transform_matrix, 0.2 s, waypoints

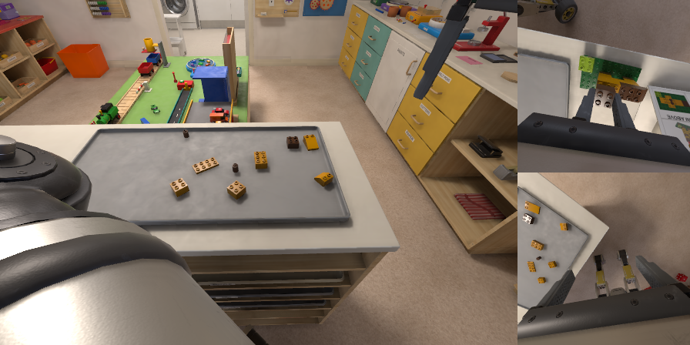R 403 8 317, 0 0 -100, 0 -100 0, 110. L -70 678 120, 1 -1 -100, -63 78 -1, 30. Base. Head 40 46. Camera 101 52 429, 53 45 -72, 64 -76 0
right matrix: 1.000 0.000 0.000 0.403 0.000 -1.000 0.000 0.008 0.000 0.000 -1.000 0.317; gripper: 0.110
left matrix: -0.775 -0.632 0.007 -0.070 -0.632 0.775 -0.007 0.678 -0.001 -0.009 -1.000 0.120; gripper: 0.030
base: 0.000 0.000 0.000
head: 0.701 0.800

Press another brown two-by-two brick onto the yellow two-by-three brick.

left matrix: -0.775 -0.633 0.003 -0.071 -0.633 0.775 -0.004 0.677 0.000 -0.005 -1.000 0.119; gripper: 0.020
head: 0.698 0.800
